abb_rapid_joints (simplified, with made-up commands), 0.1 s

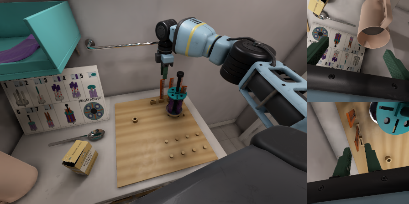R joints 116 27 -90 51 91 -94 -58, 654 -282 217, 0 0 -100, -99 15 0, 28. L joints 87 73 -21 138 -84 113 -123, 355 348 361, 43 1 -90, 0 100 1, 110. Torso joints 447. Base. Camera 166 -30 562, 65 -26 -71, -37 -93 0
T_ROB_R: MoveAbsJ [115.8,27.0,-90.0,50.5,91.3,-93.5,-58.0], v10, fine, tool0;
T_ROB_R: g_MoveTo 27.7;
T_ROB_L: MoveAbsJ [86.6,73.3,-20.8,137.5,-84.2,113.1,-122.9], v10, fine, tool0;
T_ROB_L: g_MoveTo 110.0;
Set_torso [446.6];
Set_base [0.0,0.0,0.0];

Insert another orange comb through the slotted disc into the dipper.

T_ROB_R: MoveAbsJ [115.0,27.8,-92.2,51.9,92.7,-90.6,-58.0], v150, fine, tool0;
T_ROB_L: MoveAbsJ [86.8,73.2,-20.8,137.5,-84.1,113.2,-122.8], v10, fine, tool0;
Set_base [0.0,0.2,0.0];
